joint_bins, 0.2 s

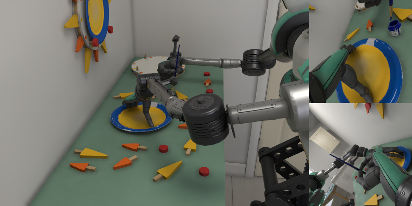R joints 37 47 -18 74 144 -89 -1, 475 -230 151, -59 80 4, 80 59 8, 0, tips 18 38 106, 19 53 108, 7 45 62, -10 43 56, -22 42 51. L joints 85 7 -86 66 71 -48 6, 588 -133 2, 1 -1 -100, -58 82 -1, 96, tips 16 37 106, 21 -130 107, 2 -131 108, -13 -131 105, -31 -125 83. Torso joints 191. Base. Camera 331 877 603, 18 -87 -46, -98 -19 -3

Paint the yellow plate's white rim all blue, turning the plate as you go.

117 124 142 133 125 132 136 0 128 128 128 128 128 128 128 128 128 128 128 128 128 128 128 128 128 129 127 132 128 120 255 128 128 128 128 128 128 128 128 128 128 128 128 128 128 128 128 128 128 128
